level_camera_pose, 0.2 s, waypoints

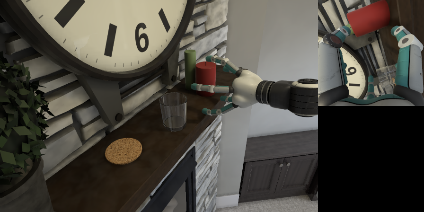R 139 311 607, -67 17 72, -66 30 -68, 149, tips 0 -83 147, 78 -26 147, 49 67 147, -49 67 147, -78 -26 147. Camera 1989, -5 52 85, 100 10 0
R535578402433517572434530432149t500500500i500500500m500500500r500500500l500500500

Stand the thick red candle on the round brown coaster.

R534578405435516574432530434149m499500500r501500500
